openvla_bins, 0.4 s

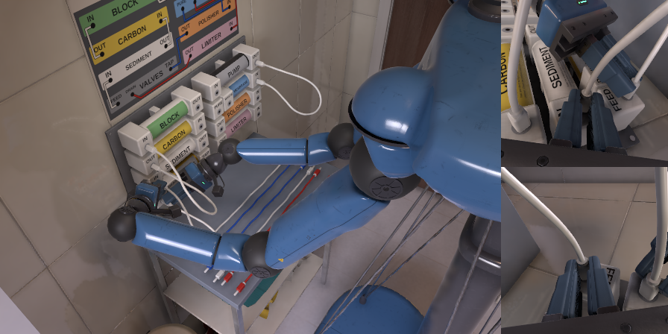R -231 93 1241, -79 62 4, -32 -36 -88, 13. L -246 56 1181, 16 -32 93, -23 91 35, 13. Base. Camera 1831, -5 -72 -70

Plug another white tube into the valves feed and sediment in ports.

128 128 128 129 128 128 75 128 128 128 128 128 128 61 128 128 128
